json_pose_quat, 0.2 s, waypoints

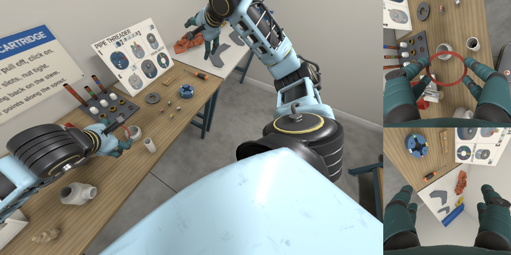R 535 -398 1191, 67 -23 -71, 74 17 65, 112, tips 19 -66 131, 19 66 131, -19 66 131, -19 -66 131. L 423 36 1044, 50 -29 -82, -87 -14 -48, 57, tips 19 36 130, 19 -38 131, -19 -38 131, -19 36 131. Base. Head -36 58. Camera 109 -42 1424, 43 -32 -84, -59 -81 0
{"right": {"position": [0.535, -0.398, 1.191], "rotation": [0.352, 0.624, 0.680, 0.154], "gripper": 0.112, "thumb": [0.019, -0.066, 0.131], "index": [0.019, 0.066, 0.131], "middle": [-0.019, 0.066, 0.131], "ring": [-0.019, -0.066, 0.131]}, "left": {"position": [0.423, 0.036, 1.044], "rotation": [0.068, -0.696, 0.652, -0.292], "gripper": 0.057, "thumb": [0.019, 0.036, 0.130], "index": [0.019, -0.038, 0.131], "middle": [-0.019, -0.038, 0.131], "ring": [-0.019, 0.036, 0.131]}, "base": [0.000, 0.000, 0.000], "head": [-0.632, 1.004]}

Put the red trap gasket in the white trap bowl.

{"right": {"rotation": [0.352, 0.624, 0.680, 0.153]}, "left": {"position": [0.451, 0.028, 1.032], "rotation": [0.046, -0.743, 0.605, -0.283], "gripper": 0.042, "thumb": [0.018, 0.006, 0.122], "index": [0.022, 0.009, 0.112], "middle": [-0.016, 0.009, 0.112], "ring": [-0.016, -0.010, 0.113]}}
